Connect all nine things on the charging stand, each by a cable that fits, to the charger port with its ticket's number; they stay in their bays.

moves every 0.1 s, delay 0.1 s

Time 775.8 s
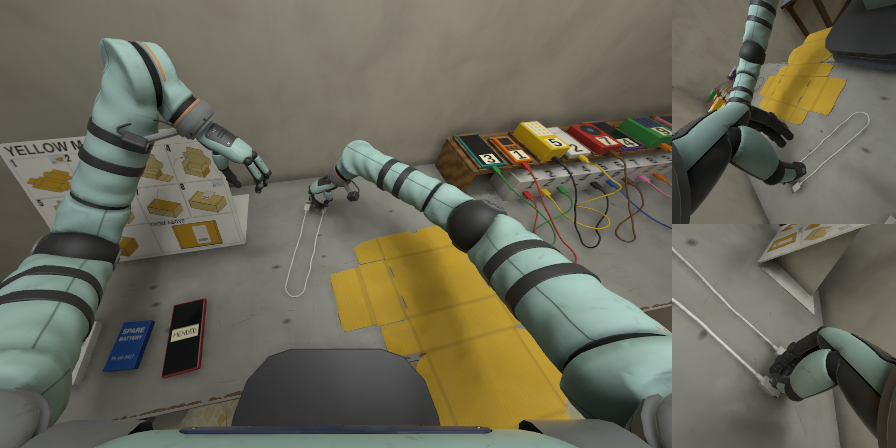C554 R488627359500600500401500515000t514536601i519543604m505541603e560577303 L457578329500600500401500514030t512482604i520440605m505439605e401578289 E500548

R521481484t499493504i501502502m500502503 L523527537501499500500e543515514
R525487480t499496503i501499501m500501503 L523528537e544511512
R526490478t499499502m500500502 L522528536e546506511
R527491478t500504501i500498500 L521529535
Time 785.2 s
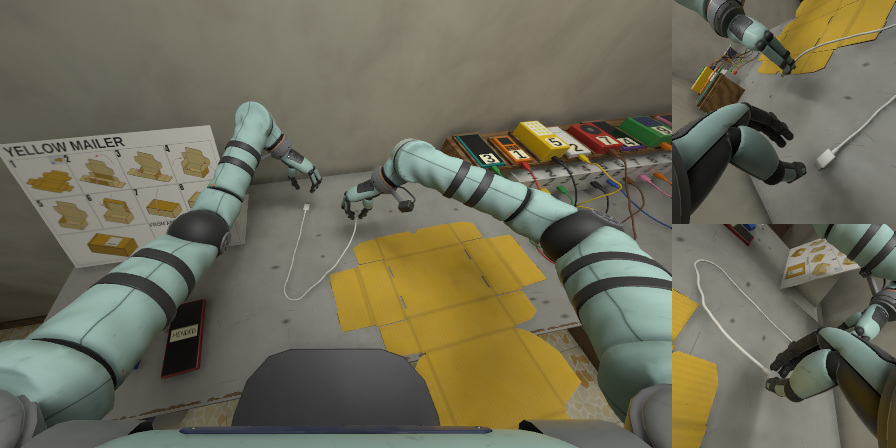C554 R512615340500600500401500515008t513528604i520548606m506549605e593574295 L476614364500600500401500514030t513482604i520440605m505439605e440582300 E500548

hold
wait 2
R499499500
hold
hold
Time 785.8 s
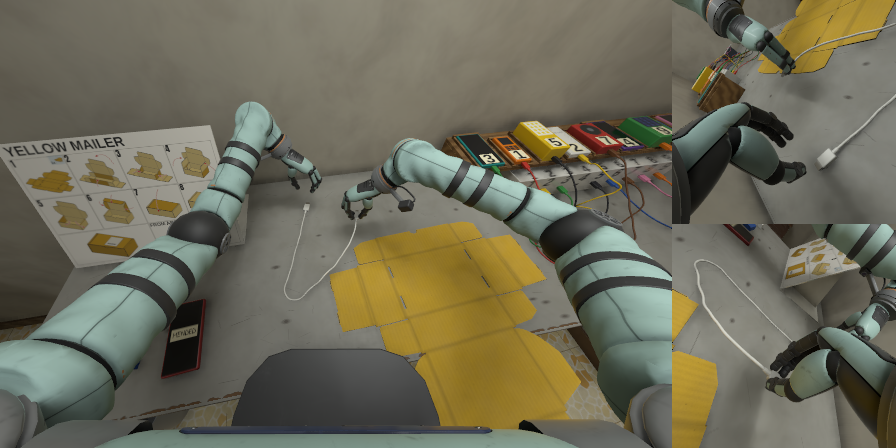C554 R512615340500600500401500515008t513528604i520548606m506549605e593574295 L476614364500600500401500514030t513482604i520440605m505439605e440582300 E500548

hold
L500505496
L499513493500499500500
L498518491
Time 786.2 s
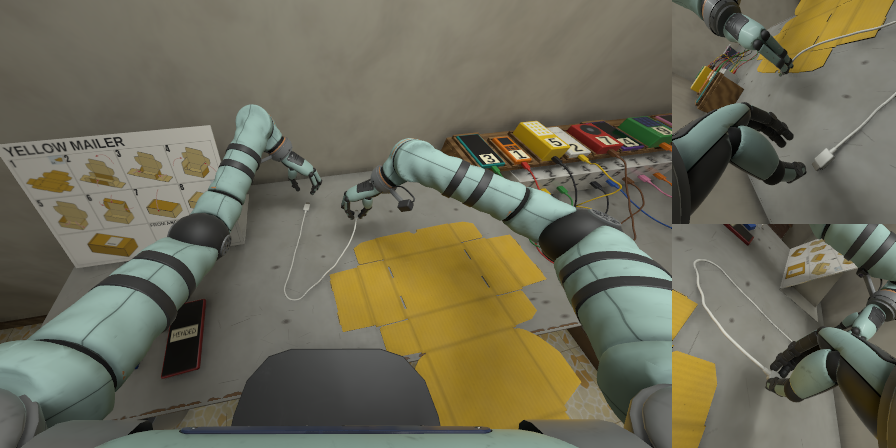C554 R512615340500600500401500515008t513528604i520548606m506549605e593574295 L476617363500600500401500513030t513482604i520440605m505439605e440583299 E500548

L498521490
L499519491
L499516493500499500500
Ri499492497m498492496 L499513496
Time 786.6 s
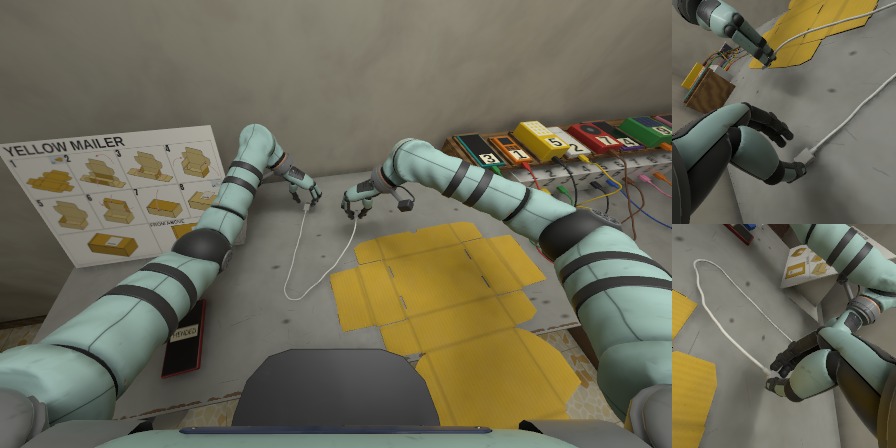C554 R512615340500600500401500515008t513528604i520548606m506549605e593574295 L476626360500600500401500513030t513482604i520440605m505439605e439589296 E500548

L499510497
L500508498
Rm500494497 L500505498
L500501499
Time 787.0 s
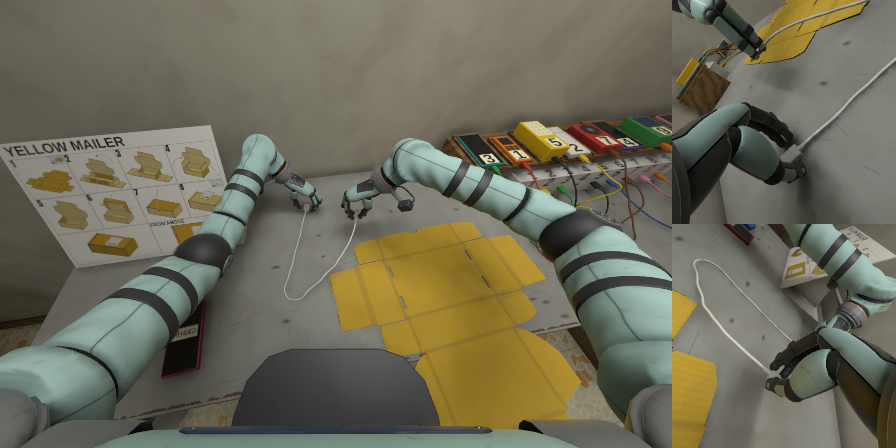C554 R512615340500600500401500515008t514528604i521548606m504549605e593574295 L476631359500600500401500512030t513482604i520440605m505439605e439591294 E500548

hold
hold
Lt500497500i500502500m500502500
Lt500495500i500504500m500505500
Lt500495500i500504500
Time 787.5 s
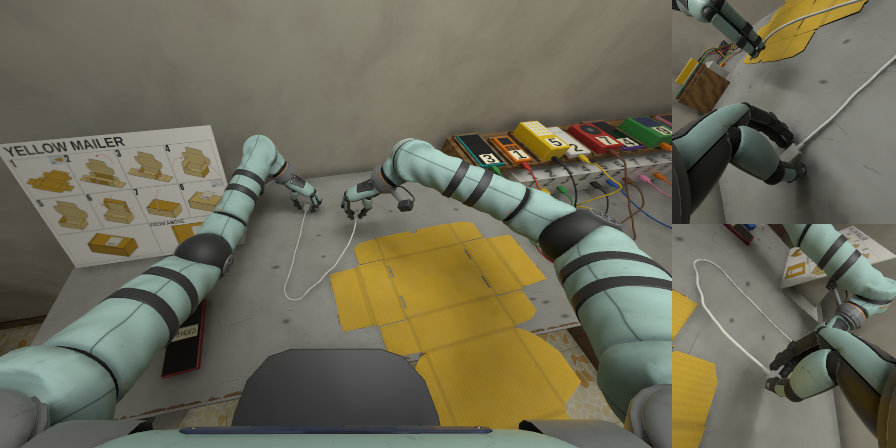C554 R512615340500600500401500515008t514528604i521548606m505549605e593574295 L476632360500600500401500512028t513482604i520441605m505440605e439591294 E500548

L500499497t500495500i500504500m500505500
Lt500495500i500504500m500505500
Li500504500m500505500
Lt500495500i500504500m500505500
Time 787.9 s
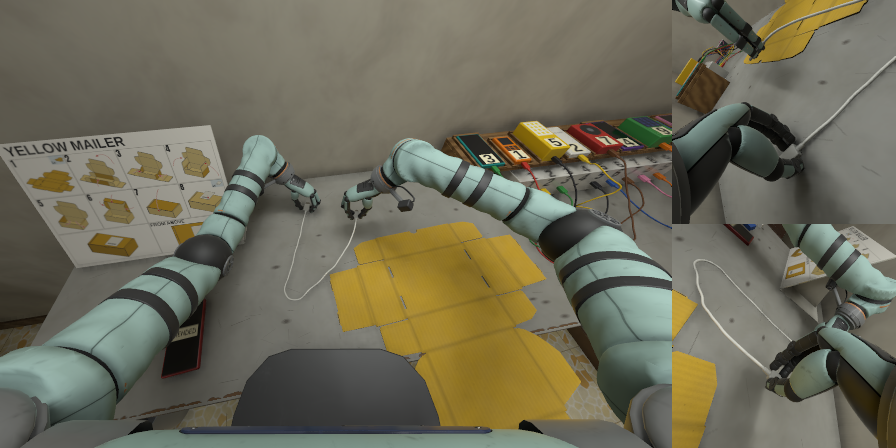C554 R512615340500600500401500515008t514528604i521548606m505549605e593574296 L476631359500600500401500512018t512477605i520446605m505447605e439592294 E500548

L500499499t500494500i500505500m500505500
Lt500499500i500505500m501500500
Lt500497499i500501500m500501499
Lt501489497i499503499m500505498
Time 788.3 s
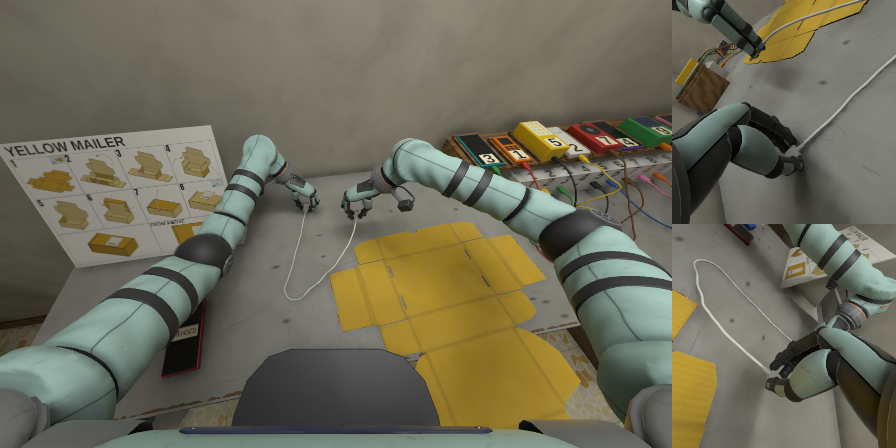C554 R512615340500600500401500515008t514528604i521548606m505549605e593574296 L476631360500600500401500512015t513476605i520449606m506449605e439591294 E500548

Rt501516494 Lt502480493i498507497m499509496
Lt502475491i498510496m499511495
Lt502477491
hold
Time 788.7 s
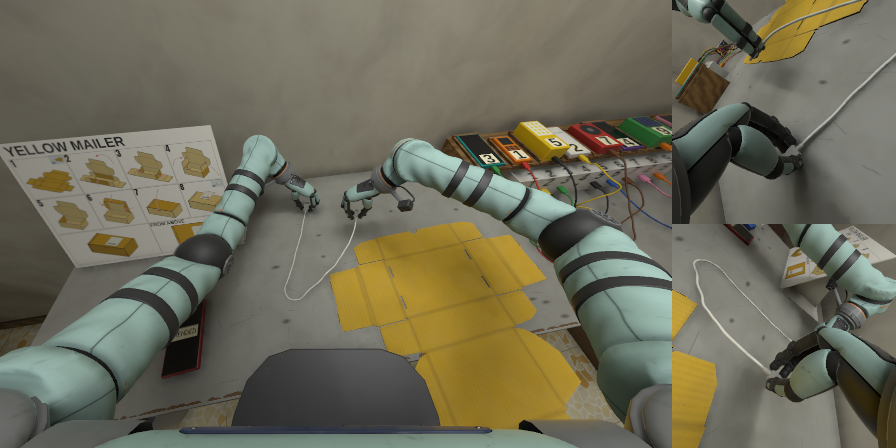C554 R512615340500600500401500515008t513528604i521548606m505549605e593574295 L476631360500600500401500512012t513474605i519450605m505450605e439591294 E500548

hold
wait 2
R501490496500501500500 L499487498
R503480493500502500500 L499473498
R504471491500501500500 L500462497500501500500e491489506
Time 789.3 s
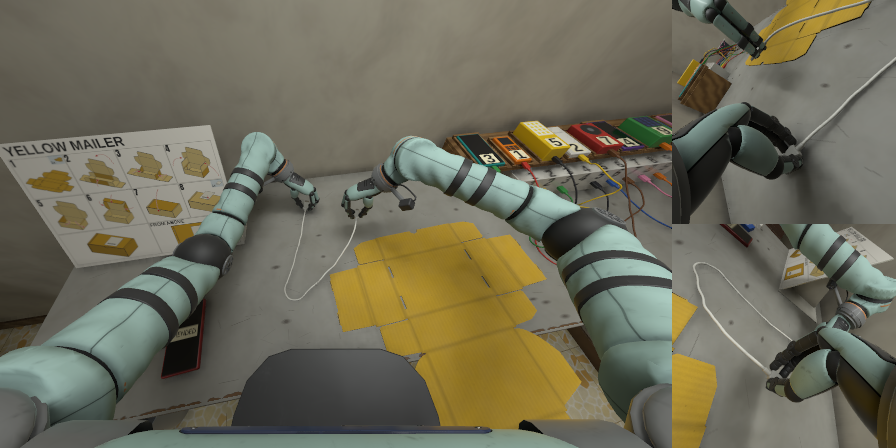C554 R512611339500600500401500516008t513528604i521548606m505549605e595572295 L476626359500600500401500512011t513474604i520449605m505450605e439591294 E500548

R503465490500498500500 L500456494
R503463491500496500500 L499453492500501500500
R503462492500496500500 L500453492500502499500
R502462492499496500500 L500453492
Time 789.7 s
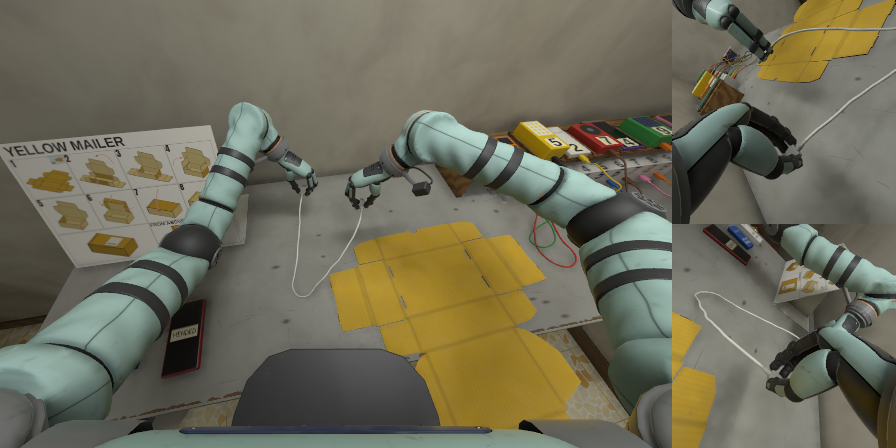C554 R514598335500600500401500512008t513528604i521548606m505549605e598565296 L476609357500600501401500514011t513474604i520449605m505450605e435588297 E500548

R503462492499495500500 L500453491499501500500
R503462490500495500500 L500453490499502500500
R504463488500495500500 L500453490
R506466484500495500500 L500453487499501499500
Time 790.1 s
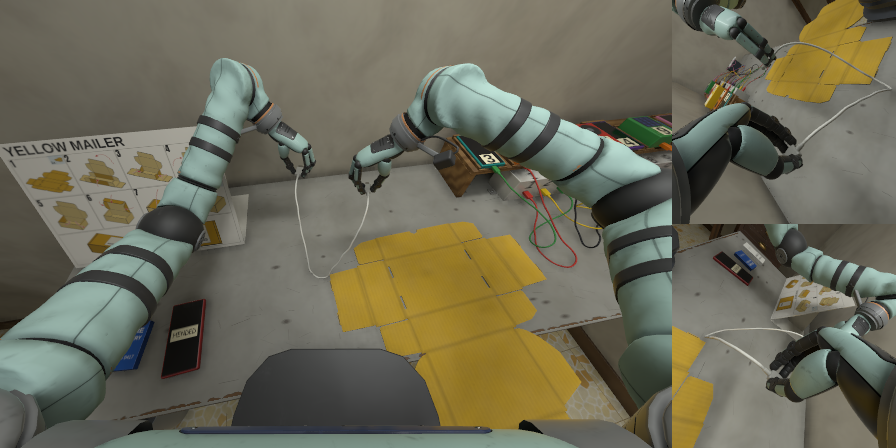C554 R516579331500600500400500504008t513528604i521548606m505549605e600553296 L476586353500600500401500516011t513474604i520449605m505450605e428576301 E500548

R507469480499494500500 L501455482499502500500e491477506
R510473475499493500500 L502461474500503500500
R511479472500492500500 L502468468500503499500
R509483474500493500500 L502476469499502500500
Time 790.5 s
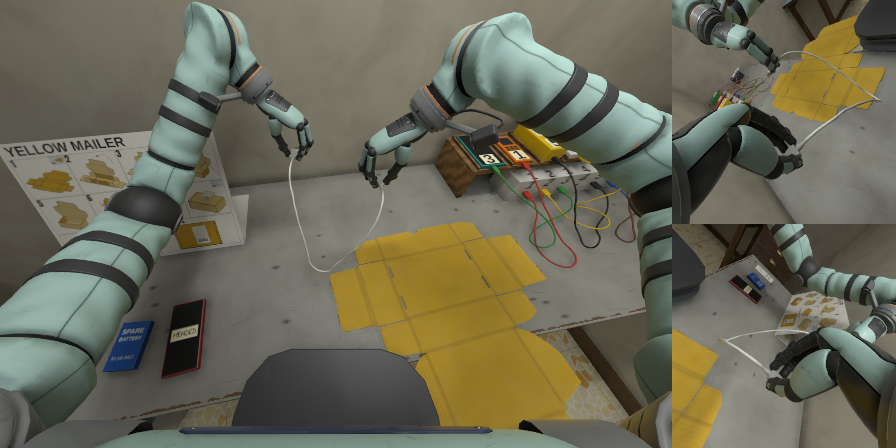C554 R519569322500600500400500496008t513528604i521548606m505549605e603547294 L477571345500600501402500519011t513474604i520449605m505450605e424570303 E500548

R507487480499495500500 L501483474499502500500t501479492i499511496
R504493489 L500491485
hold
hold
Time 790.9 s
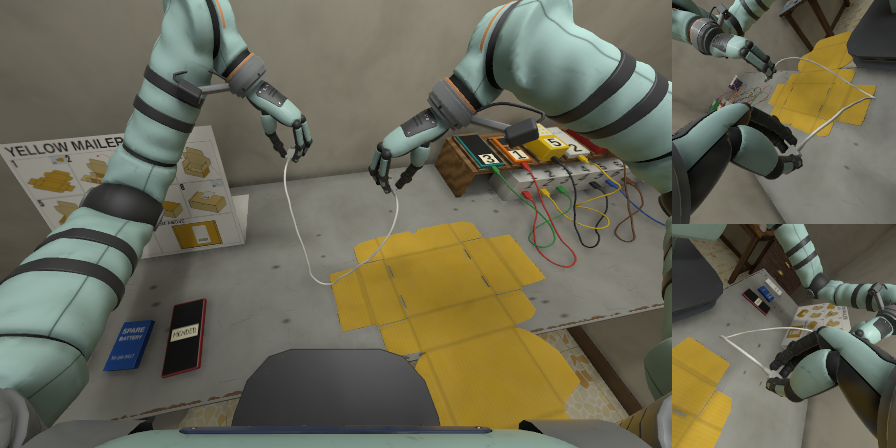C554 R522565316499600500401499490008t513528604i521548606m505549605e607544292 L477565336500600501402500521011t513474604i521450605m505450605e418567302 E500548

hold
hold
hold
Lt500485495i498507497m499508496
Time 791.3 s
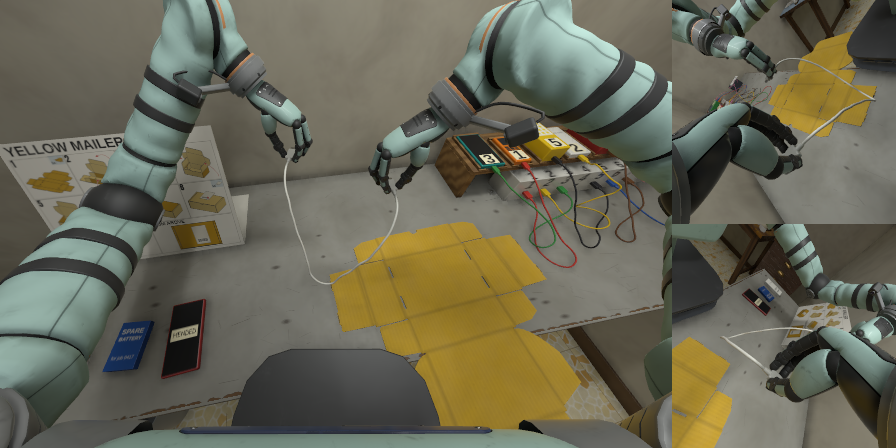C554 R522565316500600500401500490008t513528604i521548606m505549605e607544291 L477565336500600500402500521011t513474604i521450605m505450605e418567302 E500548

hold
R500499499
Lt501484495m500508497
hold
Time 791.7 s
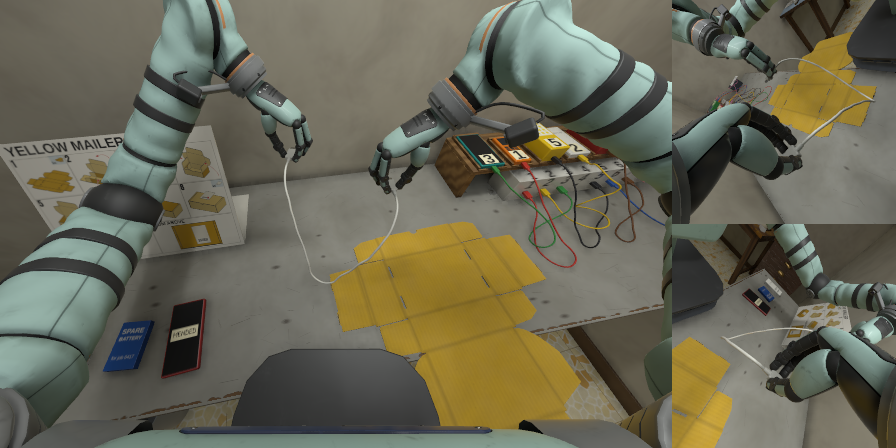C554 R522565316500600500401500490008t513528604i521548606m505549605e607544291 L477565336500600500402500521012t512474604i520450605m505450605e418567302 E500548

hold
B497498500
B489494500
L501498497500500500500 B478487500
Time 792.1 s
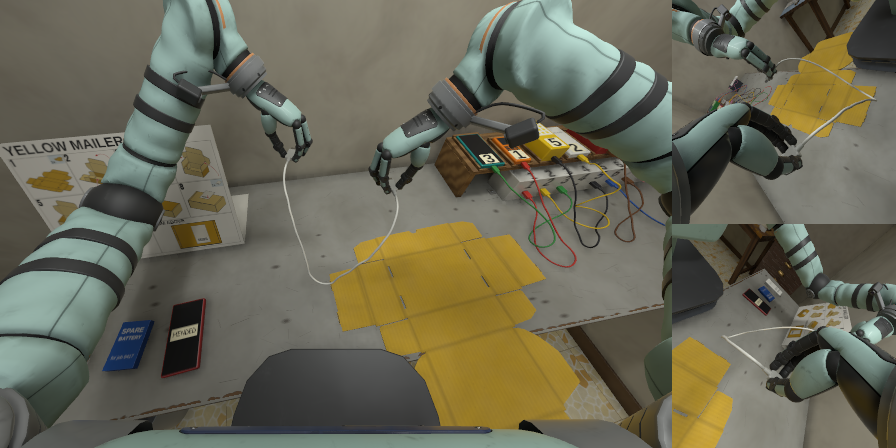C554 R522565316500600499401500490008t513528604i521548606m505549605e607544291 L478565336500600500402500521012t512474605i520450605m505450605e418567302 E500548

Rt500515495i498491497 B468481500
B459476500
B452472499
Lt502483494 B448470499
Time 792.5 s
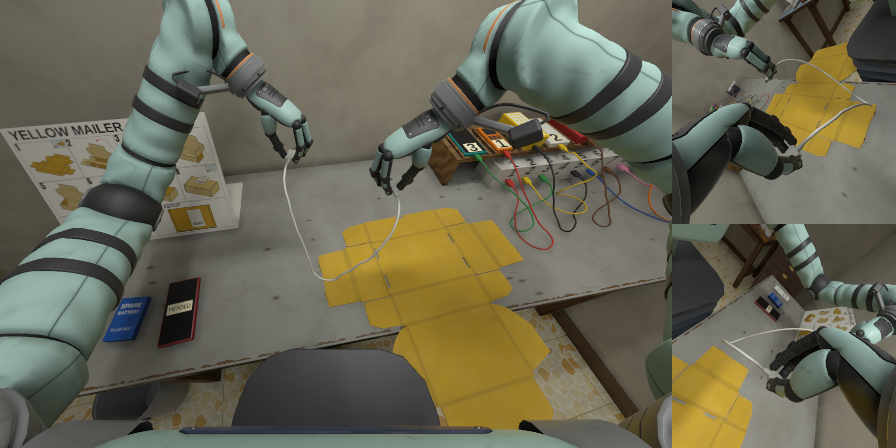C554 R522565315500600500401500490008t512528604i521548606m505549605e606543293 L478565335500600500402500521012t512474605i520450605m505450605e417567304 E500548

L500499500t502482494i498508497m499509496 B448470500
B451471500
B456474500
Rt502516494 Lm500509496 B463478500
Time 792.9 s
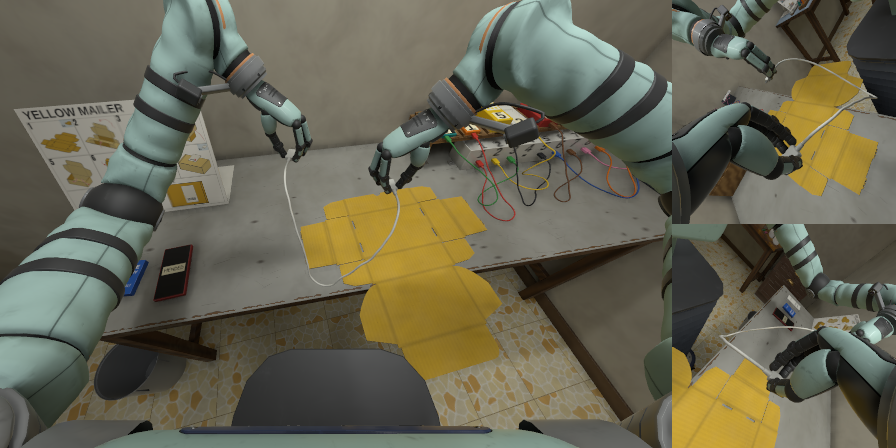C554 R522565316499600500401499490008t512528604i521548606m505549605e605544295 L477565337500600500402500521012t512474604i520449605m505450605e416567306 E500548

B472484499
B483491499
B494495500
Lt502481494i499509497 B501493500
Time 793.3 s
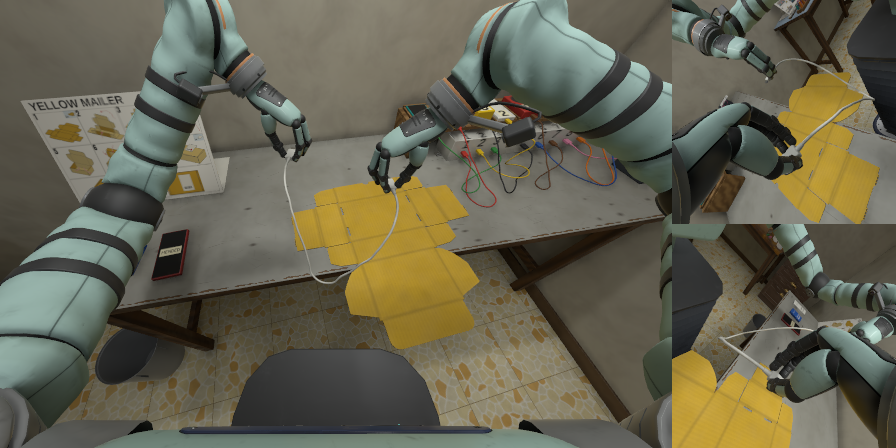C554 R521565317499600500401499490008t512528604i521548606m505549605e605544294 L477565337500600500402500521012t513474604i519449605m505450605e417567304 E500548

Lt502480493 B504485500
Lm500510495 B505475501
Li498510497 B507465501
Lt502479493m499510495 B508457500
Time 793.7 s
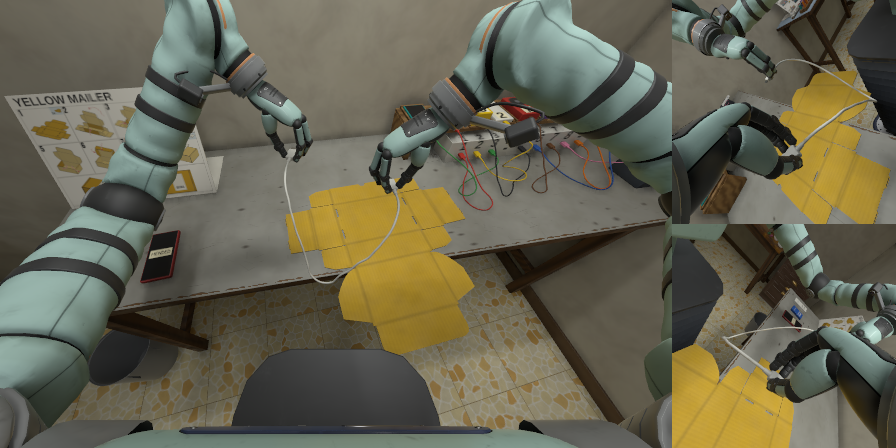C554 R523565316500600500401500490008t512528604i521548606m505549605e610544291 L478565336501600500402501521011t513474605i520450605m506450605e421567302 E500548

Lt502479492 B509450500
Lt502478492i499510496m498511495 B511445500
B512440500
Rt503516495 B512437500
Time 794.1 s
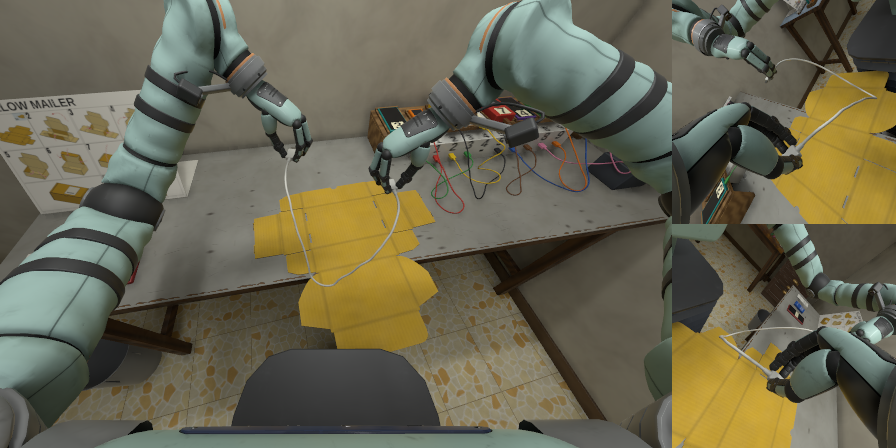C554 R522565316500600500401500490008t512528604i521548606m505549605e607544292 L477565336500600500402500521011t513474605i520450605m504451605e419567302 E500548

B512435500
Lt501482494i498508497m501508496 B512435500
Lt499486495i498505498 B512437501
B512439501
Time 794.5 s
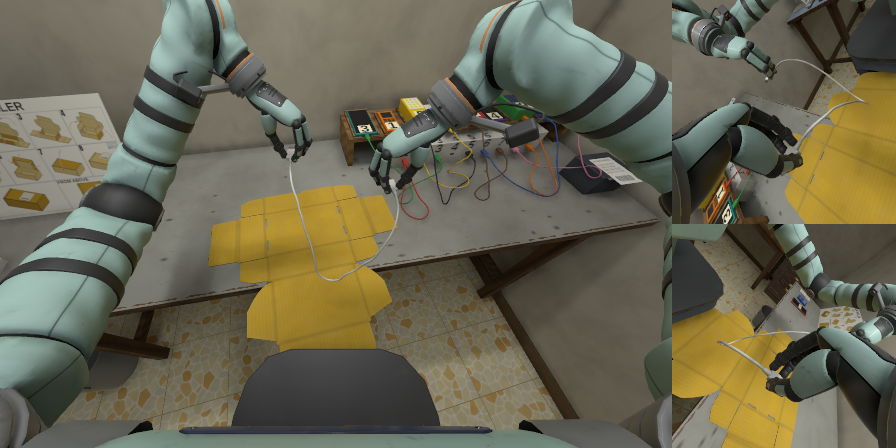C554 R522565316499600500401499490008t513528604i521548606m505549605e603544290 L477565336500600500402500521009t514473604i520451605m504450605e414567301 E500548

B511444500
Li499506498 B509450500
B508457500
B507465500
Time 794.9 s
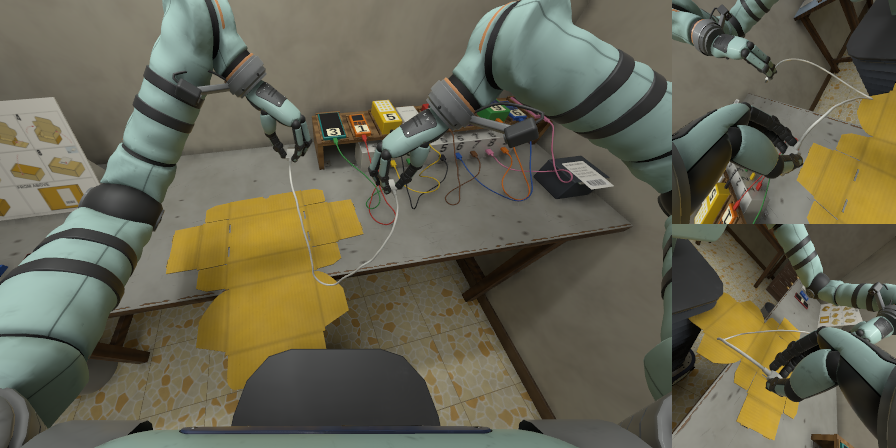C554 R522565316499600499401499490008t513528604i521548606m505549605e603544290 L477565336500600500402500521010t514473604i520451605m505450605e414567301 E500548

B505474500
B503483500
hold
B503496500
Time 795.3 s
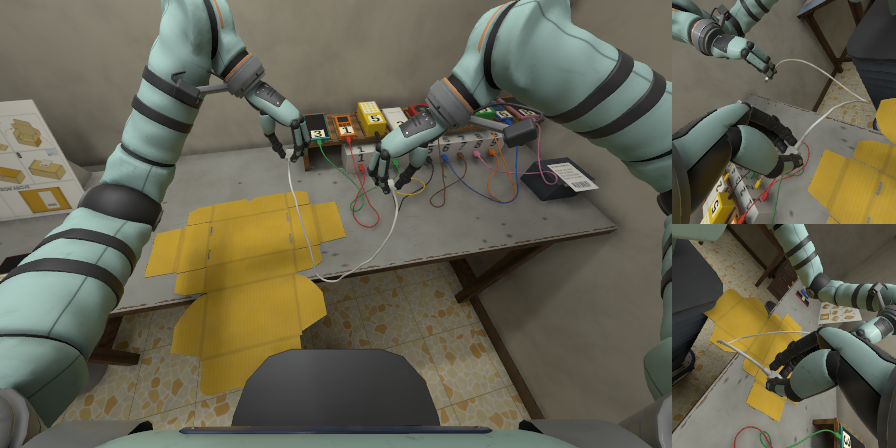C554 R521565316499600500401499490008t513528604i521548606m505549605e605544291 L477565336500600500402500521010t514473604i520451605m505450605e416567302 E500548

B510491500
Lt498486495 B517485501
B524478501
B531471500
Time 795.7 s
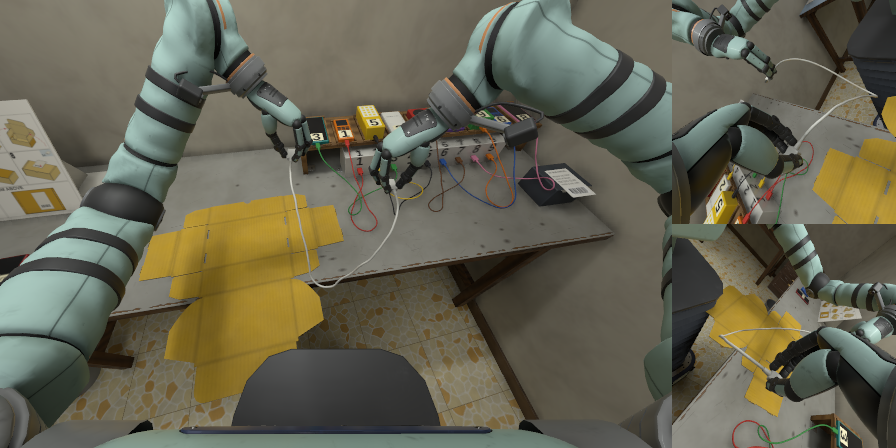C554 R523565317500600500401500490008t513528604i521548606m505549605e608544292 L478565337501600500402501521010t514473604i520451605m505450605e419567303 E500548

B536466500
B540463501
B544459501
B547456500
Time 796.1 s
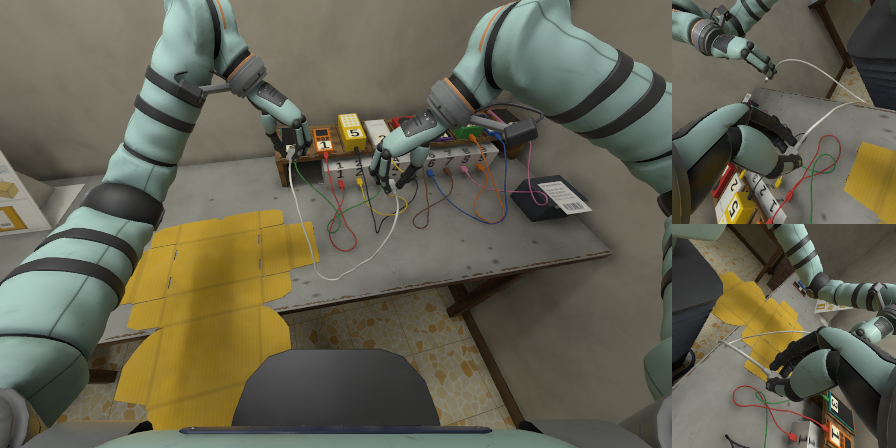C554 R522565316500600500401499490008t513528604i521548606m505549605e605544289 L477565337500600500402500521010t513473604i520451605m505450605e416567300 E500548

B548455500
B548455501
B547456501
B545458500
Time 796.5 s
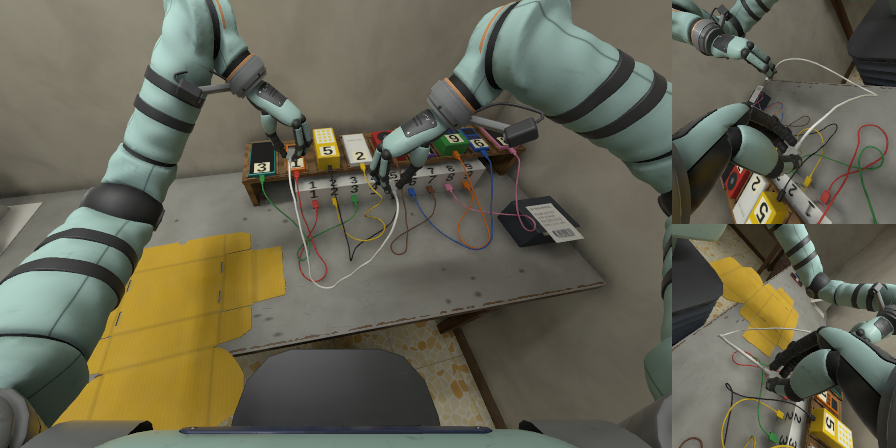C554 R522565316499600500401499490008t513528604i521548606m505549605e604544288 L477565336500600500402500521010t513473604i520451605m505450605e415567299 E500548

B542461500
B537465500
B532470500
B526476501
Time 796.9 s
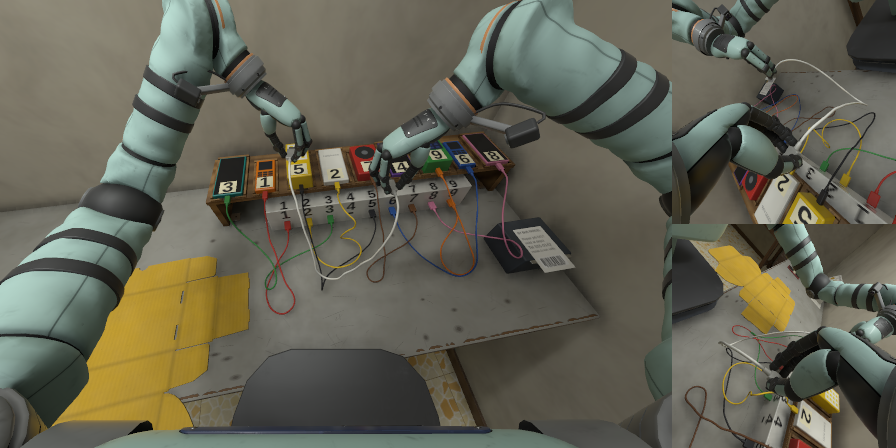C554 R522565315499600499401499490008t513528604i521548606m505549605e605544288 L477565336500600500402500521010t513473604i520451605m505450605e415566299 E500548

B519482501
B512489500
hold
hold
